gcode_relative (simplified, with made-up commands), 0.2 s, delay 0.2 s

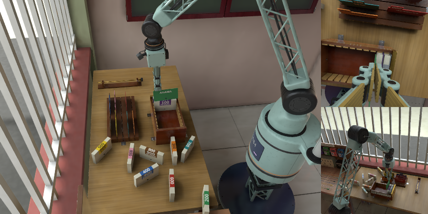R 636 -239 225, -7 0 -100, 0 -100 0, 1. Base. Camera 798 876 1156, -12 -71 -69, -99 14 2

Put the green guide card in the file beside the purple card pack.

G91 G1 X-0.2 Y-1.4 Z-13.9 A0.0 B0.0 C0.0 S0.0
